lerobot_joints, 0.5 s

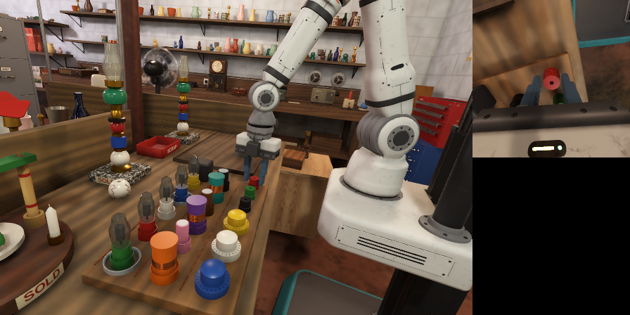R joints -27 15 138 0 28 119, 359 155 56, -1 -1 -100, -100 2 1, 34. Torso joints 384. Camera 167 747 340, 37 -86 -35, -90 -42 9
{"j1.pos": -27.4, "j2.pos": 14.6, "j3.pos": 138.4, "j4.pos": -0.2, "j5.pos": 27.5, "j6.pos": 118.7, "grip.pos": 31, "t1.pos": 384.2}

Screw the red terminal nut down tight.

{"j1.pos": -27.5, "j2.pos": 14.6, "j3.pos": 138.6, "j4.pos": -0.4, "j5.pos": 27.1, "j6.pos": 54.8, "grip.pos": 31, "t1.pos": 384.2}
